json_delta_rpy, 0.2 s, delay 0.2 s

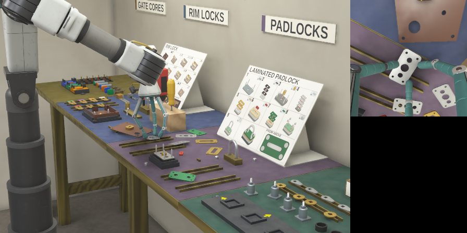R 469 97 17, 2 -15 -99, 100 8 1, 43, tips 0 -29 198, 23 15 198, -23 15 198. Base. Camera -130 -1791 628, 33 91 -26, 94 -34 -1

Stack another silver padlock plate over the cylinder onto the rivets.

{"arm": {"position": {"x": 0.2, "y": -0.1, "z": 2.1}, "grip": 0.15}}
